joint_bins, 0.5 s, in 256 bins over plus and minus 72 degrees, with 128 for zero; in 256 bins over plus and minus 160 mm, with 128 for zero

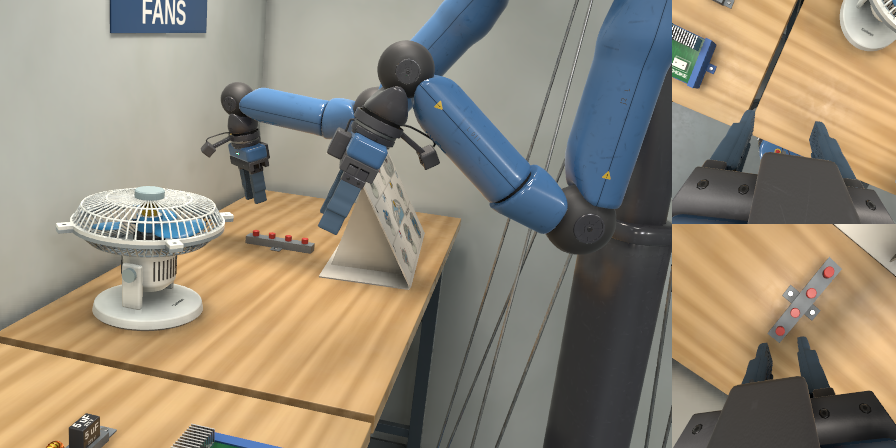R joints 36 30 64 -11 -102 121, 461 -543 968, -23 -7 -97, -36 93 2, 32. L joints -14 0 132 0 -110 0, 447 122 1108, 36 -9 -93, -24 -97 0, 66. Torso joints 830. Base. Camera 691 1083 1376, -24 -93 -27, -97 23 8

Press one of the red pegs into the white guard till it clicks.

130 130 114 127 140 133 87 128 128 128 128 128 128 180 128 128 128 128
